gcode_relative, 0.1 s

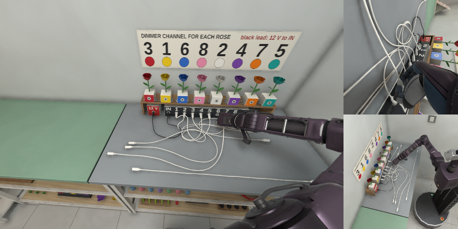R 453 -468 47, 45 -58 -67, 67 72 -17, 2, tips 14 28 90, 15 48 92, 5 37 53, -8 36 47, -18 35 43. Base. Camera 126 -36 542, 67 -29 -68, -39 -92 0

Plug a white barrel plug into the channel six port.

G91 G1 X6.7 Y-0.7 Z-3.7 A-0.2 B0.0 C2.7 S0.0
